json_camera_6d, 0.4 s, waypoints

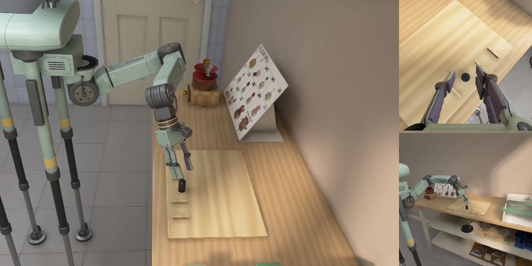R -54 115 1165, 27 92 27, -65 39 -66, 44. Base. Camera 1710, 8 -82 -57
{"arm": {"position": [-0.054, 0.115, 1.165], "rotation": [0.711, -0.003, -0.703, -0.648, 0.386, -0.656], "gripper": 0.044}, "base": [0.000, 0.000, 0.000]}

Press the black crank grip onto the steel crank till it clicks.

{"arm": {"position": [-0.054, 0.124, 1.169], "rotation": [0.709, -0.009, -0.705, -0.649, 0.381, -0.658], "gripper": 0.044}, "base": [0.000, 0.000, 0.000]}
